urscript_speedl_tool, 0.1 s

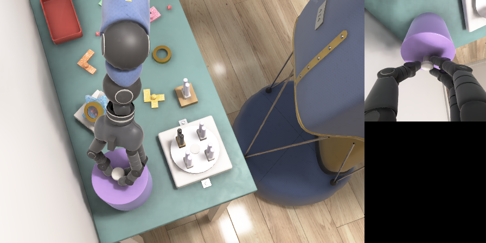R -158 1051 220, -14 86 -48, 95 -1 -30, 19, tips 0 -20 175, 15 21 178, -15 21 177. Camera 1202, 0 95 31, 100 0 0

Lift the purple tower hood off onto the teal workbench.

speedl(in_tool([0.000, 0.000, 0.000, 0.00, 0.00, 0.00]), a=5)
rq_move(219)
set_thumb([0.000, -0.012, 0.001])
set_index([0.000, 0.014, 0.003])
set_middle([0.000, 0.015, 0.002])
